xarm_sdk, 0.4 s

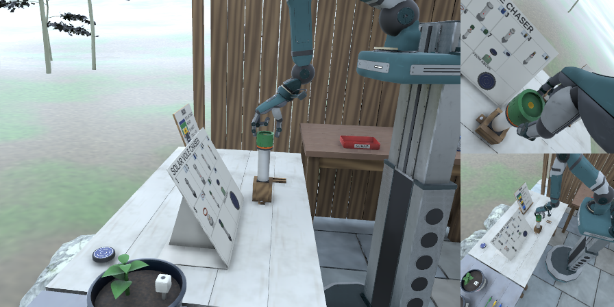R 455 -36 248, 0 0 -100, 99 -13 0, 41, tips 16 9 124, 15 85 125, 6 44 70. Base. Camera 674 1133 561, -8 -95 -31, -100 8 1
arm.set_servo_cartesian([455.4, -36.4, 247.8, 179.9, -0.1, 82.4])
arm.set_gripper_position(361)
arm.move_thumb(16.1, 9.0, 124.5)
arm.move_index(15.0, 85.4, 125.4)
arm.move_middle(6.2, 44.1, 70.3)
base.move(0.0, 0.0, 0.0)

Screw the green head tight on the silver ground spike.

arm.set_servo_cartesian([455.4, -36.6, 247.7, 180.0, -0.2, 82.5])
arm.set_gripper_position(211)
arm.move_thumb(-7.4, 21.2, 123.7)
arm.move_index(38.8, 72.9, 124.6)
arm.move_middle(6.2, 44.1, 69.6)
base.move(-0.3, 0.0, 0.0)
